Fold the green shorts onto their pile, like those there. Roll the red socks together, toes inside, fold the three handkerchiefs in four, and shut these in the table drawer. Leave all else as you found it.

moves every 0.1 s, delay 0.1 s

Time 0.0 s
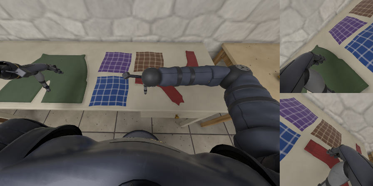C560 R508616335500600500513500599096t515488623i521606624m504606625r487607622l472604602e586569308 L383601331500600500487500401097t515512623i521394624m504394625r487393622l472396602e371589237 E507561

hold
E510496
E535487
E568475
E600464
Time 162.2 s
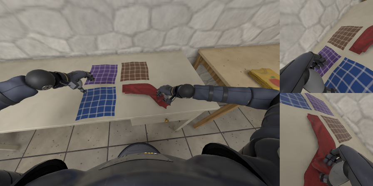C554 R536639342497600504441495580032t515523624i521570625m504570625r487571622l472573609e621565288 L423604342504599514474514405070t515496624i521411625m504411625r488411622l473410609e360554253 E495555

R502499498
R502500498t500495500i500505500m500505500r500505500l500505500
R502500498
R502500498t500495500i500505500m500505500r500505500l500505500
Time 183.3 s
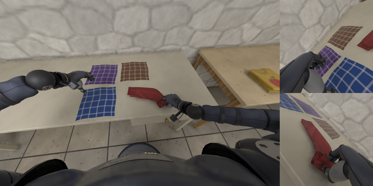C554 R542642330488597523456474586001t516546620i520562626m503561625r487556622l473557609e628570271 L423605342504599514474514405070t515496624i521411625m504411625r488411622l473410609e360554253 E495555

R499497503492499495500t503522489l500499500
R497495504488499493500i500479492
R497495504487499493500
R498495504487499493500t502523488m501489496r500499499
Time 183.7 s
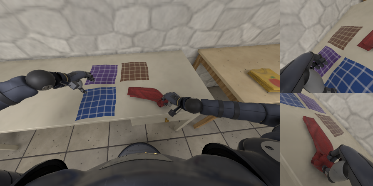C554 R541641331495599510454489588001t517545621i522562626m504561625r487555622l473557609e627569275 L423605342504599514474514405070t515496624i521411625m504411625r488411622l473410609e360554253 E495555

R498496503487499493500l500499500
R498497503487500493500i497479492r500499500
R498498504487500493500t501524487
R497497504487500493500m501490495r500499500l500499500
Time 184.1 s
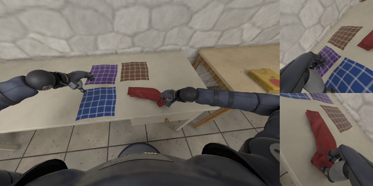C554 R541639332507599488453513587001t518545621i522561626m504559626r487554622l473556609e622568286 L423605342504599514474514405070t515496624i521411625m504411625r488411622l473410609e360554253 E495555

R497498504487500493500i497479491m501489495
R498498504487500493500t502525486r500499500
R498499504487500493500i499478491
R498500504487500493500
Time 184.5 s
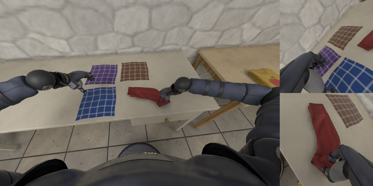C554 R540638333516594469456535583000t517544622i519561626m505558625r487553622l472555609e616568295 L423605342504599514474514405070t515496624i521411625m504411625r488411622l473410609e360554253 E495555

R498500503487499492500
R498500503488499492500e481497521
R498501504488499493500t501526486
R498501504487499493500
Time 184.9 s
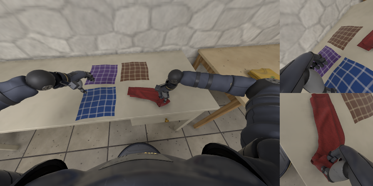C554 R540638333526585454459552575000t518544622i522560626m505558625r487553622l472555609e610567302 L423605342504599514474514405070t515496624i521411625m504411625r488411622l473410609e360554253 E495555

R498501503487498493500
R498501503488498492500
R498501503488499492500
R498501504488499493500
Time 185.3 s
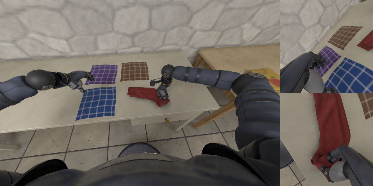C554 R539638334537569438465572560001t518543622i522560626m505558625r487553622l472555609e598568311 L423605342504599514474514405070t515496624i521411625m504411625r488411622l473410609e360554253 E495555

R498501504488498493500
R498501502490498494500
hold
hold
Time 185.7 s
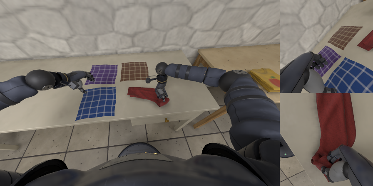C554 R539638335543557430470582549001t518543622i522560626m505558625r487553622l472555609e591569315 L423605342504599514474514405070t515496624i521411625m504411625r488411622l473410609e360554253 E495555

hold
hold
R500500500505500503500
R499499500510500506500t501525487i498481492m500491496
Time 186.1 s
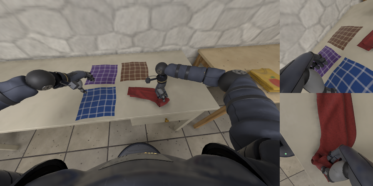C554 R539638335542560432469580551001t518543622i522560626m505558625r487553622l472555609e592569314 L423605342504599514474514405070t515496624i521411625m504411625r488411622l473410609e360554253 E495555

R499498500512500508500t500521490i498483494m500493497
R499498500512501508500t500518492i498485494m500494497
R499499500512501508500t500514494i499486495r500499500l500499500
R498499499512500508500t500513495i500487496m500495498
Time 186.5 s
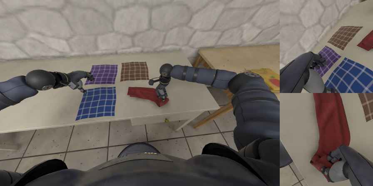C554 R538638336534576444461565565001t517543622i520560626m504558625r487553622l472555609e601568309 L423605342504599514474514405070t515496624i521411625m504411625r488411622l473410609e359554253 E495555

R498498499512500507500t499509497i500489497m500496499r500501500l500501500e519495487
R499499499512500507500t498499500i500495498m500499499r500505500l500505500
R499501501507500505500t498493502i500498499m500501500r500507500l500505500
R499502502503500502500t498491501i500501499m500503500r500507500l500506500
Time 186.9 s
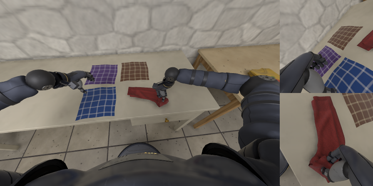C554 R537638336526587457455550574004t516539624i521558625m504558625r487557622l472558609e607567305 L423604342504599514474514405070t515496624i521411625m504411625r488411622l473410609e360554253 E495555

R499502502507500504500t498492501l500505500
R500501500512500507500i500503500m500502500
R501499499512500508500t500499500i500501500
R501499499511500507500t500498500i500503500m500502500r500503500l500503500
